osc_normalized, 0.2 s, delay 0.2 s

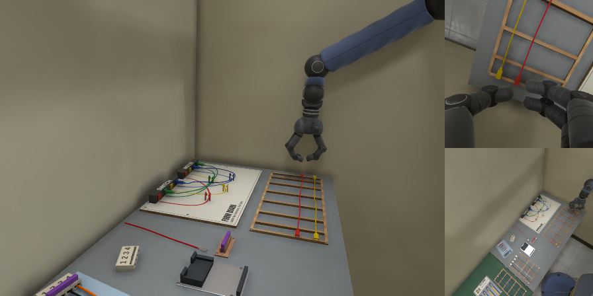R 317 -860 80, 2 0 -100, 99 13 2, 16, tips 0 -20 159, 15 19 160, -15 19 160. Base. Camera 538 330 446, 9 -96 -27, -99 -10 4

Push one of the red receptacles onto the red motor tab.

[0.005, 0.040, -0.084, -0.002, 0.026, 0.000, 0.78, 0.000, 0.000, 0.000, 0.000, 0.000, 0.000, 0.000, 0.000, 0.000, 0.000, 0.000, 0.000]
